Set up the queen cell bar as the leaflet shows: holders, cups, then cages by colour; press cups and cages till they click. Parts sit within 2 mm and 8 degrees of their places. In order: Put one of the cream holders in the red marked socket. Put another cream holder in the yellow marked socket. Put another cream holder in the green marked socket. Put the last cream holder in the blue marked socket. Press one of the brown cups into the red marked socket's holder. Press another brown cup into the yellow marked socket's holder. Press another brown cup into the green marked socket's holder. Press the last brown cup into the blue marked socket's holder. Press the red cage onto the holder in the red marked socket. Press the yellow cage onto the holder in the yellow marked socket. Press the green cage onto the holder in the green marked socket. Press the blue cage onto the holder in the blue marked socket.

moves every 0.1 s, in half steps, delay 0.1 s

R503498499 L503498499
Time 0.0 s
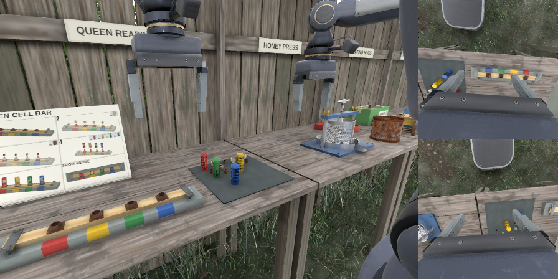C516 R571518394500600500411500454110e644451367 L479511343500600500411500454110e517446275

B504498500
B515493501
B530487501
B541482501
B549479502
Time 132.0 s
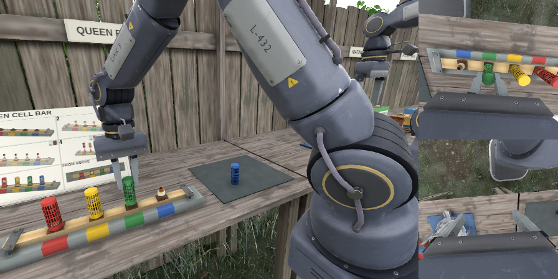C516 R628518419500600500412500453110e665445351 L444559361500600500411500454026e496457322

L502510501
L503512499
L503516499
L503522499
L503526499
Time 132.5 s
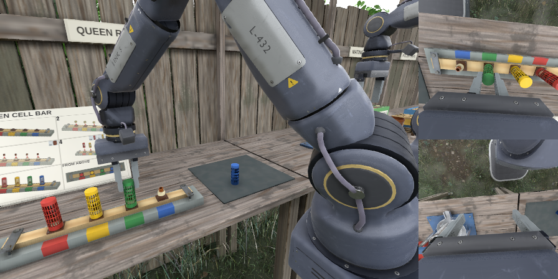C516 R629518419500600500412500453110e665445351 L444560361500600500411500454026e496457323

L503530499
hold
L503530497
hold
hold
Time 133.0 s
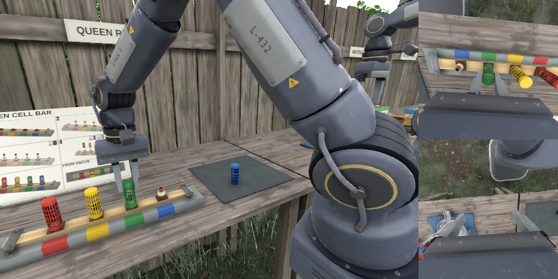C516 R629518418500600500412500453110e665445351 L444560361499600500411499454026e495458323

L504514499
L504500499
L504496499
L504494499
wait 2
L504496499
L504496499501500498510
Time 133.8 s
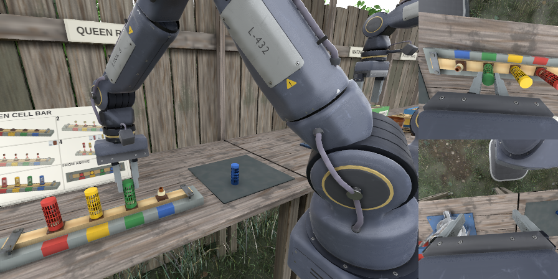C516 R628518419500600500412500453110e665445351 L444560361499600500411500454026e496457322

hold
L504498499
hold
hold
hold
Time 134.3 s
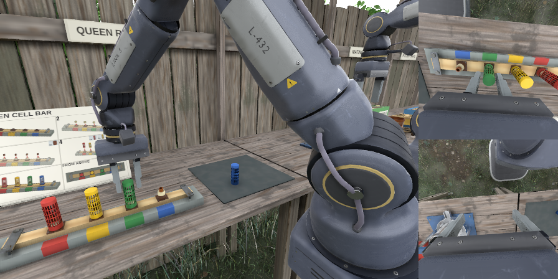C516 R629518419500600500412500453110e665445351 L444560361500600500411500454036e496457322

L501494498
L501480498
L504462501500500500511
L513442506
L527430513
L553442526
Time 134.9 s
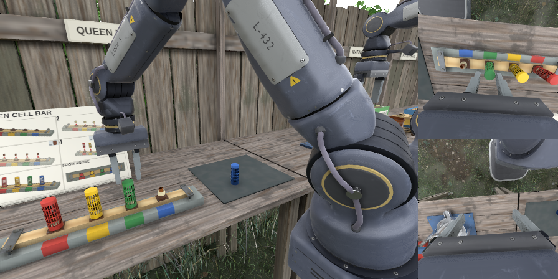C516 R628518419500600500412500453110e666445351 L445553362500600500411500454036e499455321

L575462541
L588484548
L593496549
L595500552
L593502551
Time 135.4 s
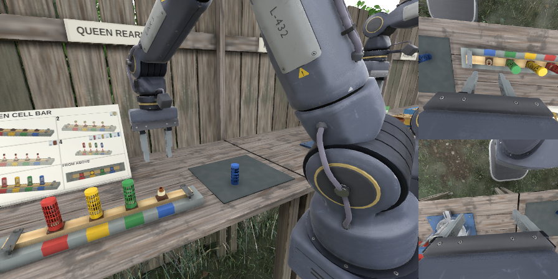C516 R629518419500600500412500453110e666445351 L464544373500600500411500454047e507450318

L593502551
L595502552
L591502549e502500520
L593502549
L591504549
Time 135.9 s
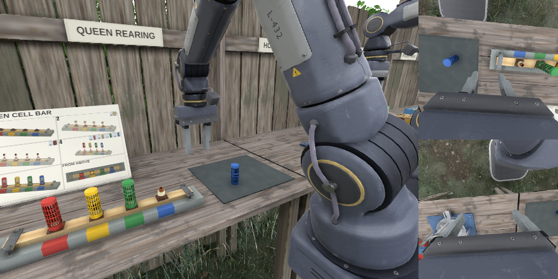C516 R629518419500600500412500453110e665445351 L489545387500600500411500454047e510448322

L593508549
L588520548
L579534543
L555544531
L529546516
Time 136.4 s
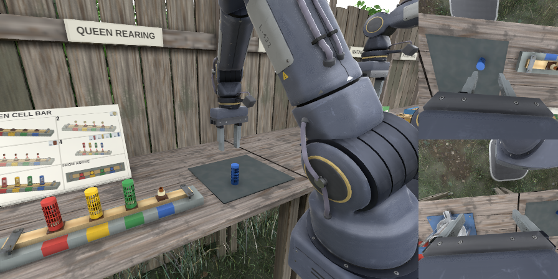C516 R629518419500600500412500453110e665445351 L513550400500600500411500454047e512450334

L513536504
L504524499
L501512498
L499506497
hold
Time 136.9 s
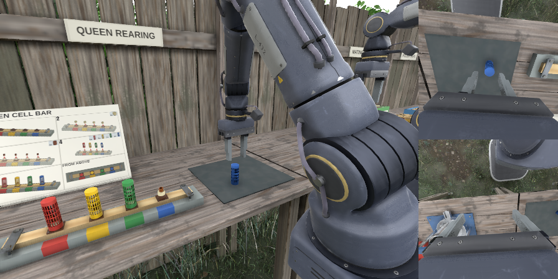C516 R629518419500600500412500453110e666445351 L517558403500600500411500454047e512452341

hold
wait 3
L499498497
hold
hold
hold
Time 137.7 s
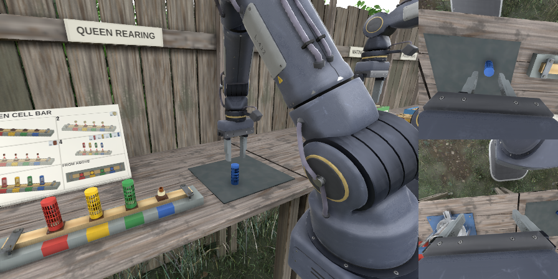C516 R629518419500600500412500453110e665445351 L517559403500600500411500454047e511452341

L499514497
L497530497
L497538497
L499538496
L501528496
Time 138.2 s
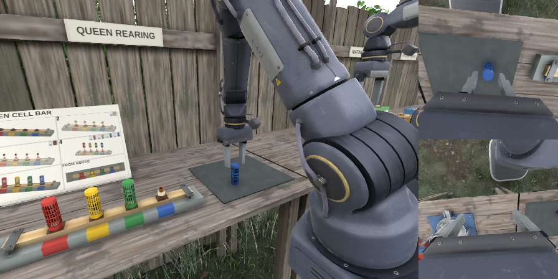C516 R629518419500600500412500453110e665445351 L516565403500600500411500454047e510454344

L501516498
L501508498
L501504498
hold
hold
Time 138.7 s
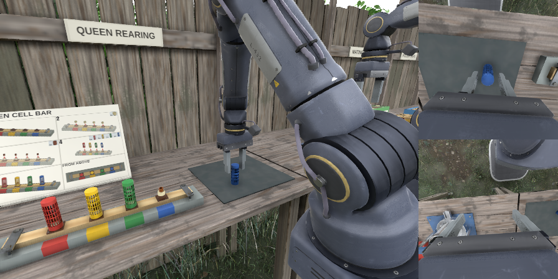C516 R629518419500600500412500453110e666445351 L516569402500600500411500454047e510455347

L501500498500500500468
hold
hold
hold
hold
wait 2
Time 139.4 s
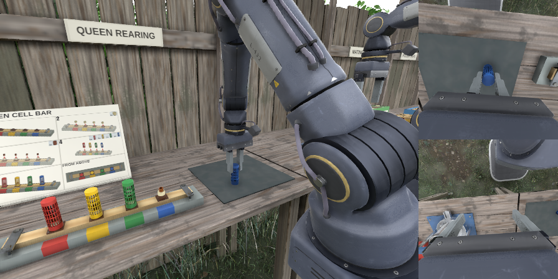C516 R629518419500600500412500453110e665445351 L516569402500600500411500454026e510455347

hold
L501496498
L501482498
L495464496
L479444487
L461434477
L442440464
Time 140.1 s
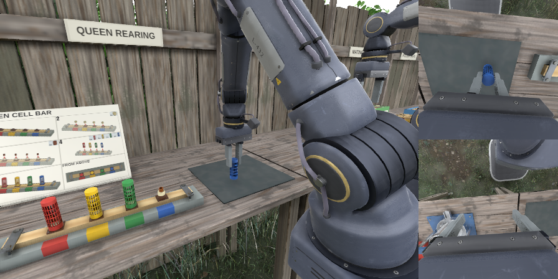C516 R629518419500600500412500453110e666445351 L514562401500600500411500454026e510453341

L426452455
L419464451
L416470449
L414474449
L414472449
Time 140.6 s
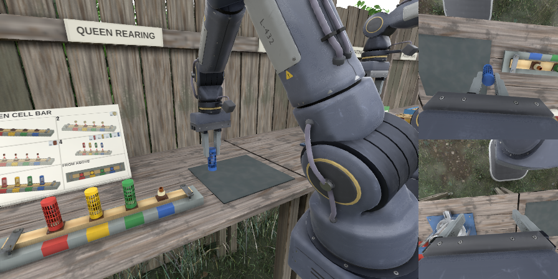C516 R629518419500600500412500453110e665445351 L495550390501600500411501454026e509449325

L414472449
L414474447
L416484449
L419496451
L442516464
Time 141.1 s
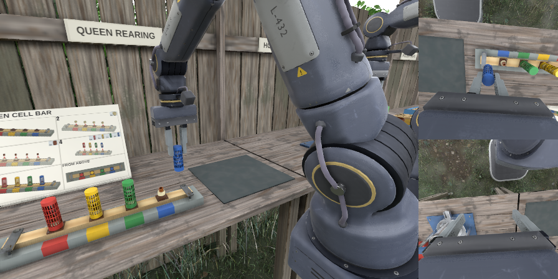C516 R629518419500600500412500453110e665445351 L471543376501600500411501454026e508449318

L462532475
L481532487
L495524496
L501514498
L501510498
